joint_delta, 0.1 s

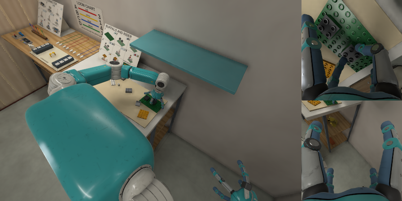R joints -11 43 53 126 107 -94 85, 302 -428 229, 57 65 -50, 50 -76 -42, 126, tips 0 -73 123, 72 0 123, 0 72 123, -72 0 123. L joints 70 26 -64 80 -112 101 70, 488 115 46, -3 17 -99, 99 10 -1, 25, tips 0 18 122, 84 0 118, 0 -20 122, -75 0 122. Torso joints 404. Base. Camera -31 -290 827, 49 41 -76, 70 -71 7

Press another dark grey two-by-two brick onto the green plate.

L498499499497498497498485t500474482i500500500m500537473r500500500 B500500500
